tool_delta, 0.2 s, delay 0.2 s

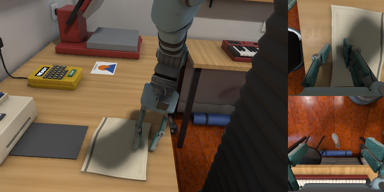R 834 263 838, 0 100 0, -100 0 1, 120. L 33 383 384, -20 92 -34, -98 -19 7, 34. Camera 1206, 4 54 84, 100 -7 0

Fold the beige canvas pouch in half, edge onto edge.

R500502499500500500500 L497513507499500500483
